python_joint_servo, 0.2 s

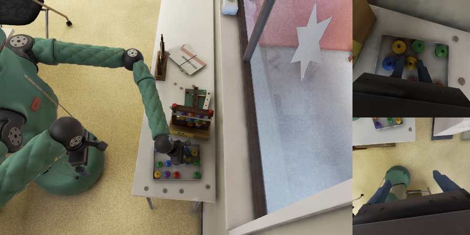R joints 7 118 20 128 128 -92 43, 470 -403 385, 0 0 -100, 0 -100 0, 110. L joints 84 -1 -93 78 51 -75 76, 863 -310 21, 56 -9 -82, -16 -99 0, 32. Torso joints 461. Base. Camera 731 -736 1221, 7 49 -87, 99 -10 3
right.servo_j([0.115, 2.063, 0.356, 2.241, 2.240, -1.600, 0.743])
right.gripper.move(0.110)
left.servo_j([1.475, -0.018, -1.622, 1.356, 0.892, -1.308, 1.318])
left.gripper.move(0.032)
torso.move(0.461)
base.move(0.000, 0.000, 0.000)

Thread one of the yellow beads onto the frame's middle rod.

left.servo_j([1.477, -0.018, -1.619, 1.358, 0.895, -1.311, 1.317])
left.gripper.move(0.001)
